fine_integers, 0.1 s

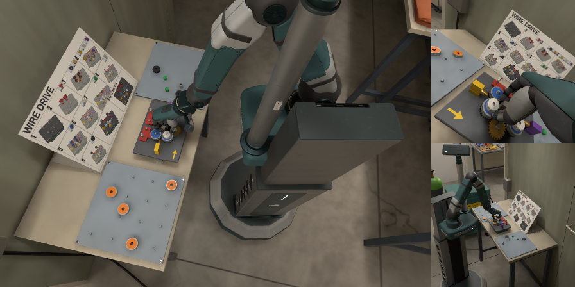R 49 460 956, -15 4 -99, 23 97 0, 15, tips 15 25 124, 15 66 125, 6 43 74. Base. Camera -375 330 1827, 39 -5 -92, -2 -100 5
4885,45955,95596,-3431,-29657,-336,1496,1528,2503,12447,1494,6648,12474,578,4350,7425,0,0,0

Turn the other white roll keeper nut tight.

3766,46498,95580,-3043,-29697,-303,362,1585,2624,12474,1494,6748,12574,569,4361,7448,-1,0,1
